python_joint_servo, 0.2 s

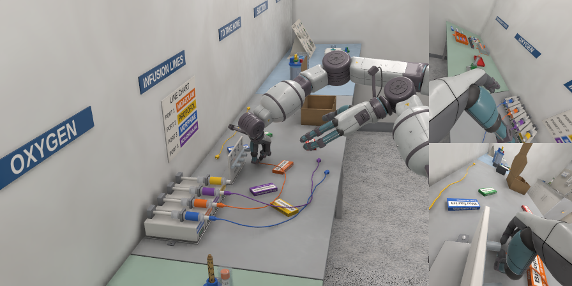R joints 127 26 -122 67 -90 98 -20, 853 -298 13, 9 -4 -100, -49 -87 -1, 5, tips 24 40 133, 26 77 136, 9 55 93. L joints 83 64 -27 144 43 -98 143, 638 267 380, 75 -49 -44, -46 -87 18, 119, tips 21 13 152, 30 -130 154, 6 -130 154. Torso joints 411. Base. Camera 720 1641 907, 15 -91 -38, -99 -14 -7
right.servo_j([2.210, 0.448, -2.129, 1.178, -1.575, 1.719, -0.351])
right.gripper.move(0.005)
right.move_thumb(0.024, 0.040, 0.133)
right.move_index(0.026, 0.077, 0.136)
right.move_middle(0.009, 0.055, 0.093)
left.servo_j([1.455, 1.124, -0.475, 2.505, 0.747, -1.706, 2.501])
left.gripper.move(0.119)
left.move_thumb(0.021, 0.013, 0.152)
left.move_index(0.030, -0.130, 0.154)
left.move_middle(0.006, -0.130, 0.154)
torso.move(0.411)
base.move(0.000, 0.000, 0.000)

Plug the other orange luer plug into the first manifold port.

right.servo_j([2.201, 0.445, -2.128, 1.166, -1.570, 1.720, -0.345])
right.move_thumb(0.024, 0.040, 0.134)
left.servo_j([1.454, 1.125, -0.474, 2.506, 0.748, -1.704, 2.501])
